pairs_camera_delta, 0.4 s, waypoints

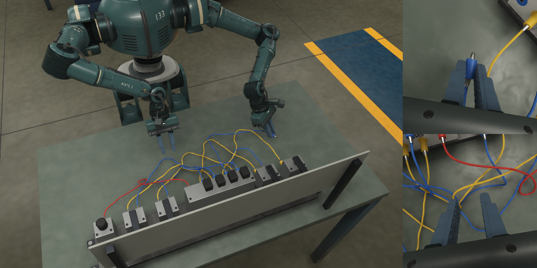R -120 55 1123, 17 91 38, -94 26 -21, 28. L 281 -5 1252, 42 76 49, -58 65 -50, 13. Base. Camera 1056, 0 -62 -78

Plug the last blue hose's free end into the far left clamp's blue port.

R: position x=+0 y=+1 z=+0 | L: position x=+37 y=+46 z=-28 rotation rx=+0.2 ry=+16.7 rz=+21.0 grip=-12 | base forward=+0 left=+0 turn_left=+0.0
